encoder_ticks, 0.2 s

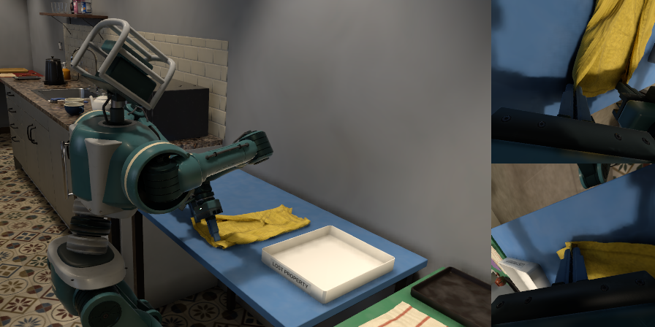R joints 99 -1 -123 104 97 -88 104, 322 -69 825, 0 -54 -84, 6 84 -54, 2. L joints 94 50 -124 123 -90 31 57, 345 89 821, 0 -55 -83, -13 -83 55, 3. Torso joints 357. Base. Camera -407 -1133 1507, 59 75 -31, 79 -60 5
3169,2033,652,3236,3156,1047,3233,2,3118,2619,638,3447,1023,2402,2698,3,357,0,0,2048

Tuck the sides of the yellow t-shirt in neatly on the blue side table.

3168,2046,661,3248,3149,1064,3235,12,3117,2620,638,3447,1023,2402,2697,1,357,0,0,2048
